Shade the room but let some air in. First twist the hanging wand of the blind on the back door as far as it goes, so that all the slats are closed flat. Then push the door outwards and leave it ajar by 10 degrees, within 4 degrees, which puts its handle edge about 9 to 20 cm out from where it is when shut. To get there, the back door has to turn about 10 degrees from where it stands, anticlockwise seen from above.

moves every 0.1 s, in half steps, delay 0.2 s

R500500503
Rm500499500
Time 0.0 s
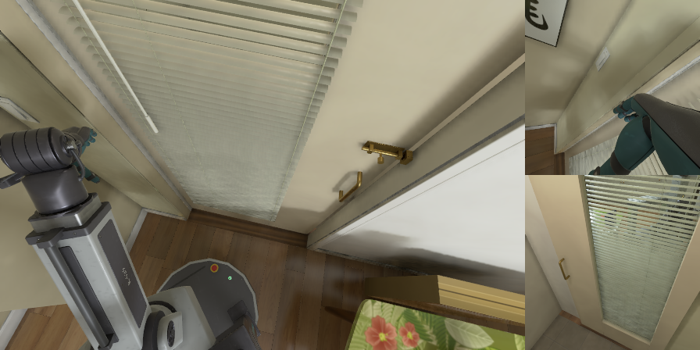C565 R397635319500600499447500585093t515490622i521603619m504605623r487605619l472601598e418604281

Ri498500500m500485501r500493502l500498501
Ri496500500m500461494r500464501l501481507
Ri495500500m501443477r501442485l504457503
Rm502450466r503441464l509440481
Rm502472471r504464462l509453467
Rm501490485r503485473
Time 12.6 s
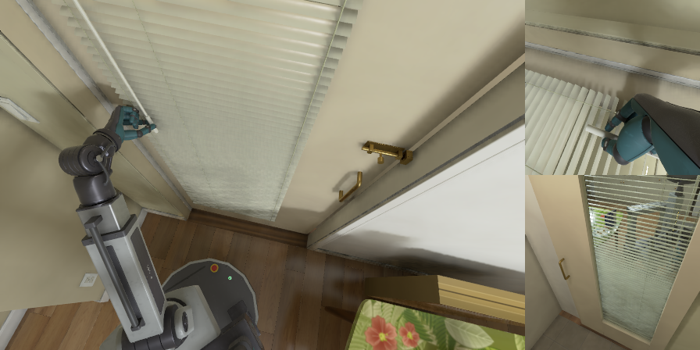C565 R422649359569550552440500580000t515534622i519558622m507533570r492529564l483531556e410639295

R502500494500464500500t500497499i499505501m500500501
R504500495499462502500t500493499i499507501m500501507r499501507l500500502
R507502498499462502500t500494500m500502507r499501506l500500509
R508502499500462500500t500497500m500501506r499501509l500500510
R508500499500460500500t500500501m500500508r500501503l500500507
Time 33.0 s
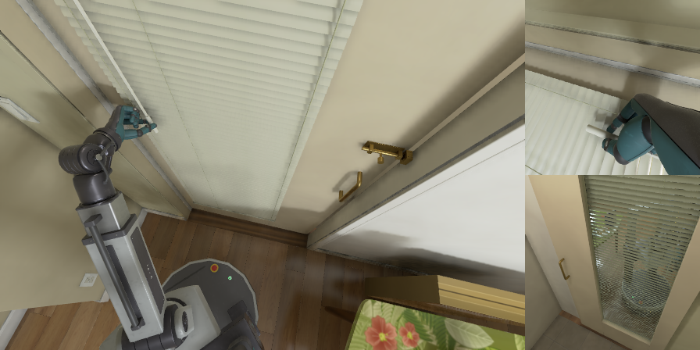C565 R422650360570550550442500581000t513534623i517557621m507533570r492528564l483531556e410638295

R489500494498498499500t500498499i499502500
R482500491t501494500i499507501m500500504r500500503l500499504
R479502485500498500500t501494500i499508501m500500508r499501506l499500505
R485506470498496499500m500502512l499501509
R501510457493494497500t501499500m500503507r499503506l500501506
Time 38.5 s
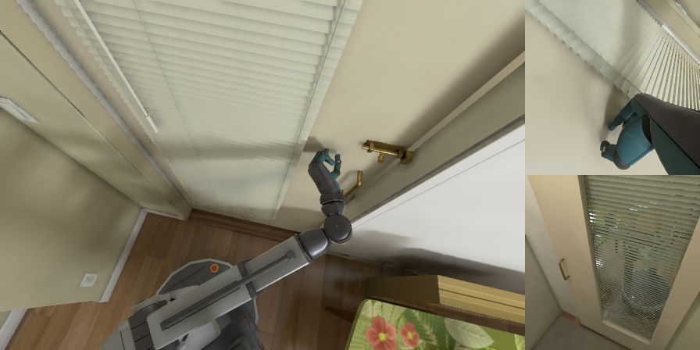C565 R561652337554500584416500554006t515529622i516564623m506536586r492531578l482532570e537659270

R508500525
R508500525i499506501
R508500525i499506501
R508500525i499506501
R506500525i499506500
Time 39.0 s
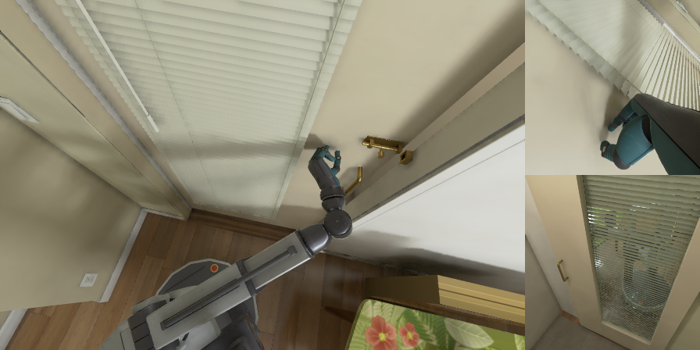C565 R561652340554500584416500554006t515529622i516563622m506536586r492531578l482532570e538659273

R504498527
R503498528
R503498528
R503498528
R502500530
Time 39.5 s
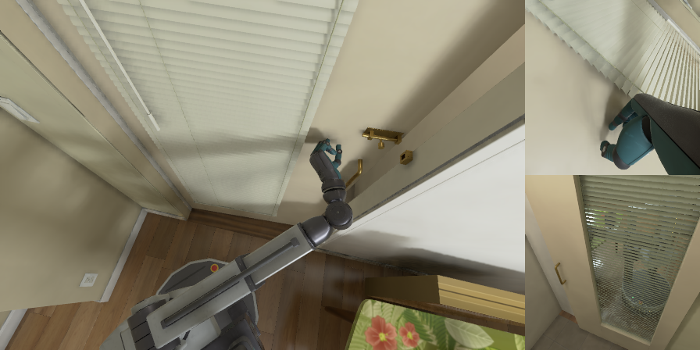C565 R563652346554500584416500554007t515529622i515566623m506536587r492531578l482532570e539659278

R502500530
R503500531
R503500531i499502500
R502498530
R500498528
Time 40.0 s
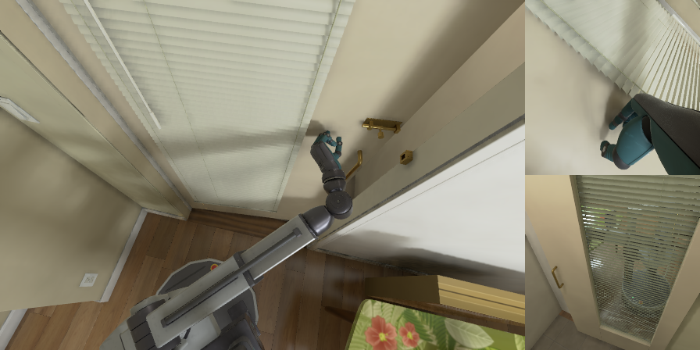C565 R565652353554500584416499554008t515529622i515568623m506536587r492531578l482532570e541658284

R500500526i499500500
R500500523
R501498521i500499500
R499498520
R499498517
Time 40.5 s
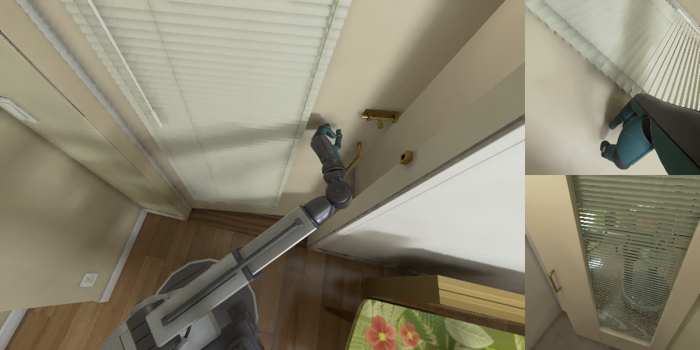C565 R565652360554500584416499554008t515529622i515568623m506536587r492531578l482532570e542658290

R499500514
R500500510
R499498507i500499500
hold
R496498502
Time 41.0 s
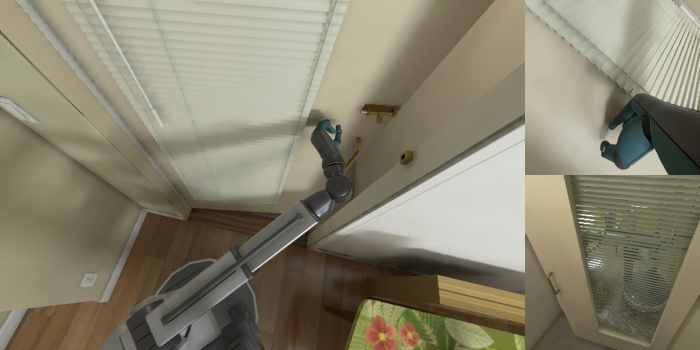C565 R566652364554500584416499554008t515529622i515567623m506536587r492531578l482532570e543658294

hold
hold
R494498479t500498500i500502500
R490498456t500495500i500505500
R486498435t500492500i500508500
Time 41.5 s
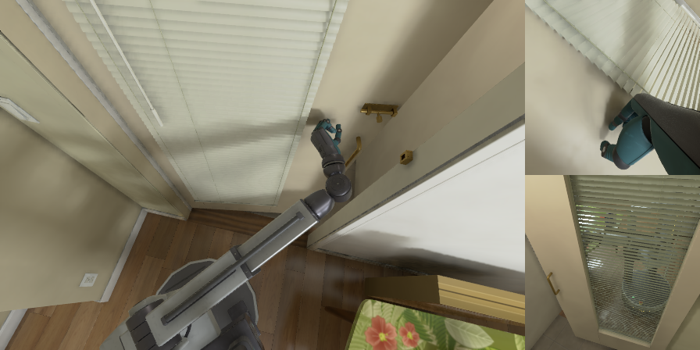C565 R566652365554500584416499554007t515529622i515566623m506536587r492531578l482532570e543658294

R482500424t500490500i500510500
R483500417t500491500i500509500
R481498418
R481498418
R483498419
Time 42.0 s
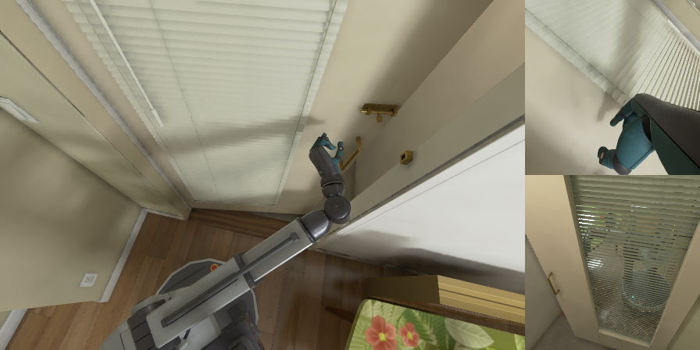C565 R563652347554500584416500554023t515518622i515577623m506536587r492531578l482532570e538659278

R486498432t500499500
R489498447
R493498471
hold
hold
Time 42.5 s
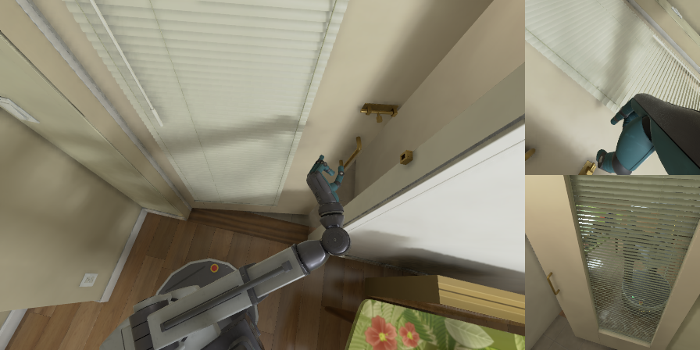C565 R559652327554500584416500554028t515515622i515579623m506536587r492531578l482532570e534659261

hold
hold
hold
hold
R497500500
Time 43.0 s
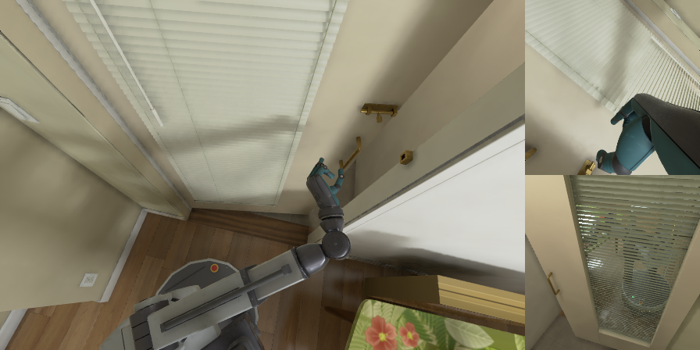C565 R559652326554500584416500554028t515515622i515579623m506536587r492531578l482532570e534659260

hold
hold
hold
hold
hold
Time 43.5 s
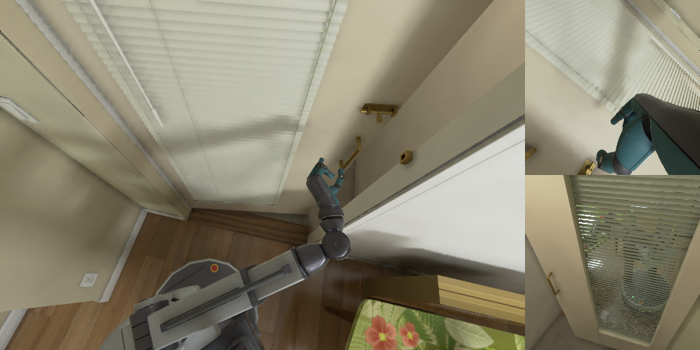C565 R559652326554500584416500554028t515515622i515579623m506536587r492531578l482532570e534659260

done
